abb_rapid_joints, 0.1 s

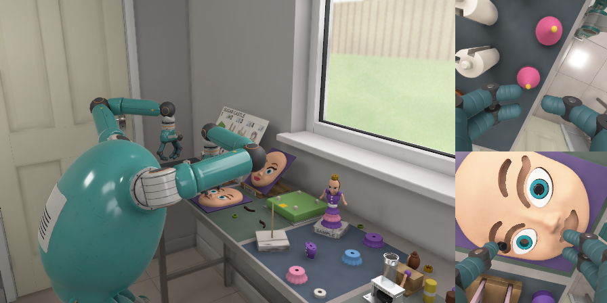R joints 119 29 -71 98 95 -94 -103, 410 78 50, 0 0 -100, -95 -32 0, 76, tips 0 -48 145, 12 45 147, -12 46 147. L joints 90 118 -54 129 -67 87 -122, 350 379 96, -2 0 -100, -94 -35 1, 20, tips 0 19 130, 12 -18 131, -12 -18 131. Torso joints 387. Base. Camera -289 -1266 675, 48 83 -30, 86 -50 -1
T_ROB_R: MoveAbsJ [119.0,28.7,-70.5,97.8,95.3,-93.8,-103.2], vmax, fine, tool0;
T_ROB_R: g_MoveTo 76.3;
T_ROB_R: Set_thumb [0.0,-47.8,145.4];
T_ROB_R: Set_index [11.5,45.5,146.8];
T_ROB_R: Set_middle [-11.5,45.6,146.6];
T_ROB_L: MoveAbsJ [89.7,117.9,-54.1,128.5,-66.6,87.0,-122.4], vmax, fine, tool0;
T_ROB_L: g_MoveTo 19.7;
T_ROB_L: Set_thumb [0.0,19.3,129.7];
T_ROB_L: Set_index [11.5,-17.6,130.6];
T_ROB_L: Set_middle [-11.5,-17.5,130.9];
Set_torso [387.2];
Set_base [0.0,0.0,0.0];

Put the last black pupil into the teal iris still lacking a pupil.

T_ROB_R: MoveAbsJ [118.9,28.4,-70.6,96.8,95.2,-93.8,-104.0], vmax, fine, tool0;
T_ROB_R: g_MoveTo 76.8;
T_ROB_R: Set_thumb [0.0,-47.7,145.5];
T_ROB_R: Set_index [11.5,45.9,146.8];
T_ROB_R: Set_middle [-11.5,46.0,146.6];
T_ROB_L: g_MoveTo 19.2;
T_ROB_L: Set_thumb [0.0,19.6,129.7];
T_ROB_L: Set_index [11.5,-17.0,130.5];
T_ROB_L: Set_middle [-11.5,-16.9,130.8];
Set_base [-0.1,-0.3,0.0];
